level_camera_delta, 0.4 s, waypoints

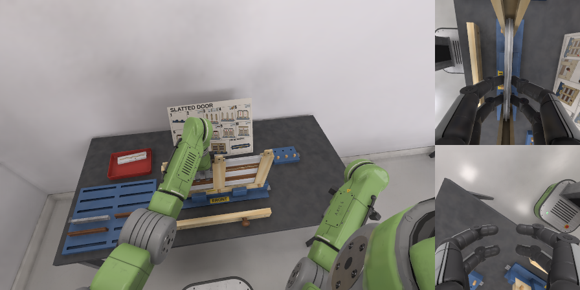R 417 721 257, 11 99 -4, -72 6 -69, 25, tips 18 -20 131, 18 20 131, -18 20 130, -18 -20 131. L -61 709 412, 0 100 -2, -15 2 99, 4, tips 18 10 146, 18 -10 147, -18 -11 146, -18 10 146. Base. Head -9 52. Camera 1639, 0 78 62, 100 0 0

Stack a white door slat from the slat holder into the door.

R500500500500500500499t500500499i500500500m500499500r500500500 L500511500501500500501t500501500i500499500m500499500r500501500 B500500500
